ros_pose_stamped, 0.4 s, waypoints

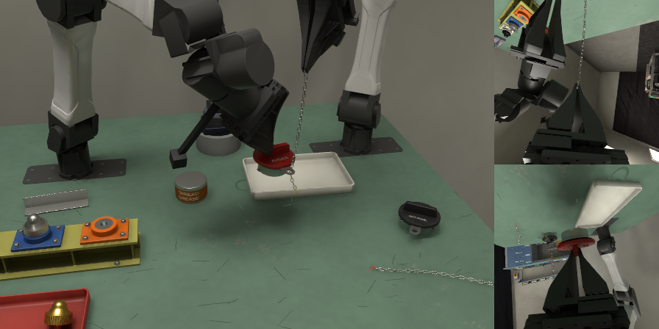R 290 42 149, -27 69 -67, -94 -33 4, 8. L 331 90 304, 60 -54 -59, 66 75 0, 2. Camera 969 -110 541, -84 15 -52, 17 98 1
right_pose: {position: {x: 0.2897, y: 0.0415, z: 0.1486}, orientation: {x: -0.739, y: 0.536, z: 0.343, w: 0.219}}
right_gripper: {position: 0.0075}
left_pose: {position: {x: 0.3314, y: 0.0895, z: 0.3035}, orientation: {x: 0.316, y: 0.834, z: -0.162, w: 0.421}}
left_gripper: {position: 0.0017}

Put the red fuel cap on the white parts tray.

right_pose: {position: {x: 0.2759, y: 0.0465, z: 0.1355}, orientation: {x: -0.737, y: 0.541, z: 0.338, w: 0.223}}
right_gripper: {position: 0.0000}
left_pose: {position: {x: 0.3344, y: 0.0851, z: 0.3681}, orientation: {x: 0.316, y: 0.831, z: -0.163, w: 0.428}}
left_gripper: {position: 0.0000}
